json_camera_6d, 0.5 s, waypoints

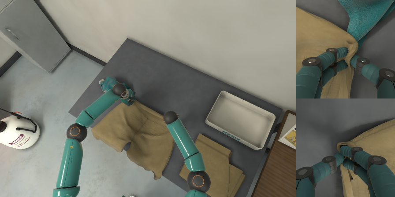R 156 152 1138, 20 24 95, -51 85 -11, 0, tips 0 -11 144, 12 -1 146, -12 2 146. L -108 12 1229, 19 25 95, 51 -85 12, 0, tips 0 13 145, 12 -4 147, -12 -3 146. Base. Camera 1170, -10 -39 -92
{"right": {"position": [0.156, 0.152, 1.138], "rotation": [0.834, 0.467, -0.295, -0.514, 0.851, -0.108], "gripper": 0.000, "thumb": [0.000, -0.011, 0.144], "index": [0.012, -0.001, 0.146], "middle": [-0.012, 0.002, 0.146]}, "left": {"position": [-0.108, 0.012, 1.229], "rotation": [-0.839, -0.463, 0.287, 0.510, -0.852, 0.118], "gripper": 0.000, "thumb": [0.000, 0.013, 0.145], "index": [0.012, -0.004, 0.147], "middle": [-0.012, -0.003, 0.146]}, "base": [0.000, 0.000, 0.000]}

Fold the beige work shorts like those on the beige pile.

{"right": {"position": [0.157, 0.152, 1.138], "rotation": [0.833, 0.467, -0.295, -0.515, 0.850, -0.107], "gripper": 0.000, "thumb": [0.000, 0.016, 0.128], "index": [0.012, -0.023, 0.131], "middle": [-0.012, -0.020, 0.132]}, "left": {"position": [-0.108, 0.012, 1.229], "rotation": [-0.839, -0.463, 0.286, 0.510, -0.852, 0.118], "gripper": 0.000, "thumb": [0.000, -0.016, 0.127], "index": [0.012, 0.023, 0.132], "middle": [-0.012, 0.020, 0.132]}, "base": [0.011, -0.003, 0.001]}
